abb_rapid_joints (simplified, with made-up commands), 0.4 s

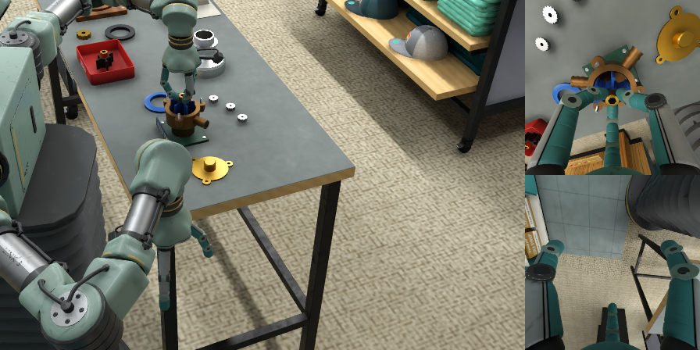R joints 91 52 -71 126 -127 134 116, 385 -236 190, 0 0 -100, 0 100 0, 142, tips 0 -82 147, 71 41 147, -71 41 147. L joints 89 79 -84 119 -127 115 -60, 376 415 119, 1 0 -100, 47 -88 0, 13, tips 0 14 146, 13 -7 146, -13 -7 146. Torso joints 330. Base. Camera 477 -1132 1162, 6 76 -64, 100 -3 5
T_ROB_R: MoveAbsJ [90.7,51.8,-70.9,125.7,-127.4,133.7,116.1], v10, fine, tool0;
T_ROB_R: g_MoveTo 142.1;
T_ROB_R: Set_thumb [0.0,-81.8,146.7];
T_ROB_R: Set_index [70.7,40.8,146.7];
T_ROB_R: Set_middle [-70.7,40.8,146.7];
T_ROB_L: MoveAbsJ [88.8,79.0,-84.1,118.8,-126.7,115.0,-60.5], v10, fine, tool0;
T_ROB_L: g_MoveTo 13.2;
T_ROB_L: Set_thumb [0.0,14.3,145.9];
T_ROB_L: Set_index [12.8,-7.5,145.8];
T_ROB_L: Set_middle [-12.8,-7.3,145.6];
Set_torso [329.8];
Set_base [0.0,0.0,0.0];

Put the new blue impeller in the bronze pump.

T_ROB_R: MoveAbsJ [90.7,51.7,-71.0,125.5,-127.4,133.7,116.0], v10, fine, tool0;
T_ROB_L: MoveAbsJ [87.1,79.1,-84.6,118.7,-126.6,112.7,-59.6], v20, fine, tool0;
T_ROB_L: g_MoveTo 0.0;
T_ROB_L: Set_thumb [0.0,5.0,141.7];
T_ROB_L: Set_index [0.5,-0.2,138.9];
T_ROB_L: Set_middle [0.4,-0.3,138.9];
Set_base [-0.1,0.1,0.0];
